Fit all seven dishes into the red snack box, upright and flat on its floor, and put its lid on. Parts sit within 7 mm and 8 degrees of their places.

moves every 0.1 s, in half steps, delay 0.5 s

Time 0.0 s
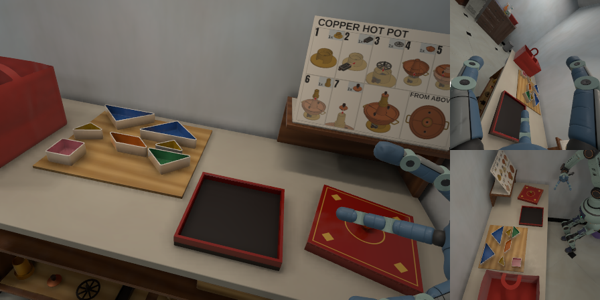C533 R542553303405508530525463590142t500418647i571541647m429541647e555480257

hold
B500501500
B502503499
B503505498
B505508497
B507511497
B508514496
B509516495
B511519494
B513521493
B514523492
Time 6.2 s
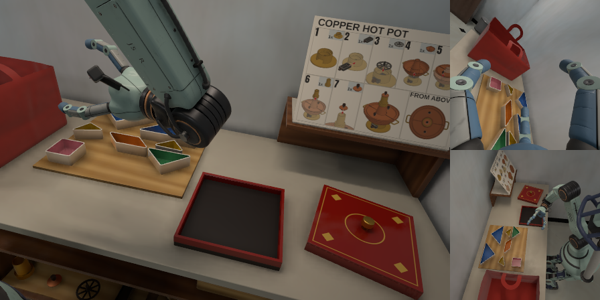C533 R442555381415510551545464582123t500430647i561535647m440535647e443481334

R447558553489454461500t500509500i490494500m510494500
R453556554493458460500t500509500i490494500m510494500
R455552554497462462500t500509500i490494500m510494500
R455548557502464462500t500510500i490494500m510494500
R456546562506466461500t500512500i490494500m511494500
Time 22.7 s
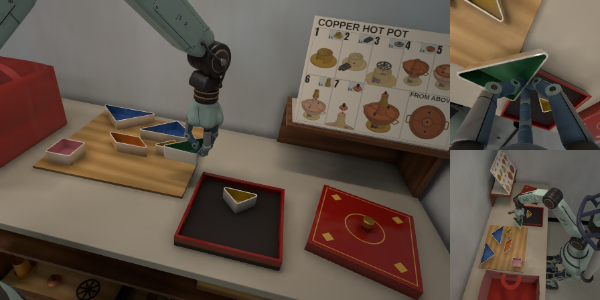C533 R498605407500600501598500482000t500492646i504505646m494505645e445495356

R584510483499416498500
R583510485500418500500
R569510487500432500500
R552512490500448497500
R531510492500466497500
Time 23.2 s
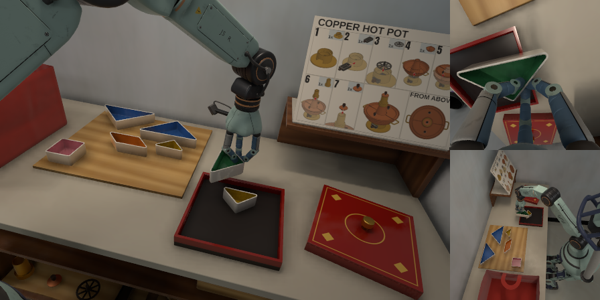C533 R522606402501600501581499559000t500492646i504505646m494505645e458505355

R515506497499484498500
R504504499500494500500
hold
R500500500
hold
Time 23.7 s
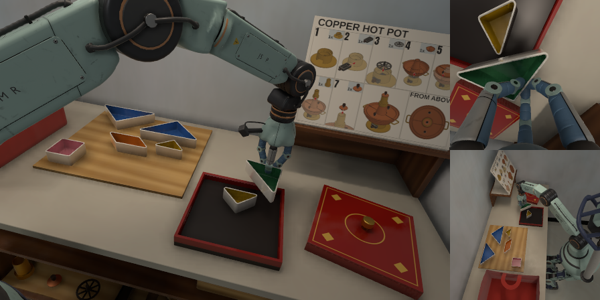C533 R542609398501600501527499596000t500492646i504505646m494505645e471519354

hold
R499504498497498500500
R498512497493498500500
R496522498
R498528501
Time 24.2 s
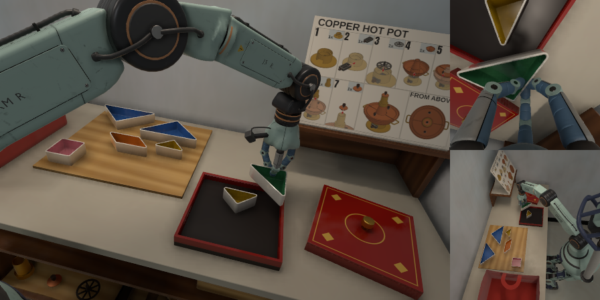C533 R544610398501600501519499598000t500492646i504505646m494505645e472521354

R500530500
R500530500
R500528500
R500524500
R500518500
R500510500
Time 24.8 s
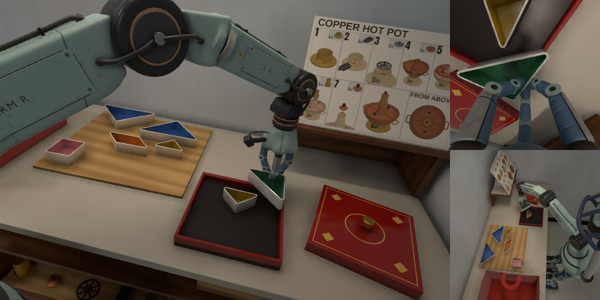C533 R544614397501600498518502598000t500492646i504505646m494505645e473524355

R500504500
hold
hold
R501500502t500516491i481487485m519488486
R501498502t500501500i499500500m501500500
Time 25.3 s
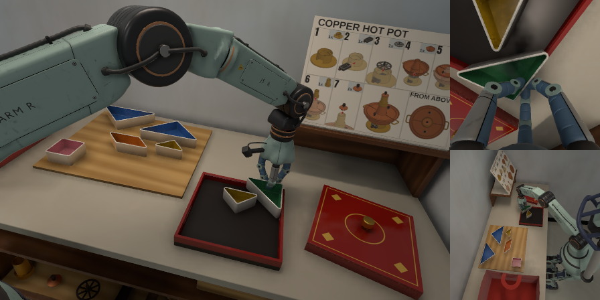C533 R544621397501600498518502598000t500492646i504505646m494505645e474527356

Rt500498500i502501500m498501500
R500498500t500496500i503502500m497502500
R500492500t500490499i511505500m491504500
R499480498t500486499i513506500m490505501
R497466500t500490500i512505500m491504501
R493456500500502500500t500496501m494503501
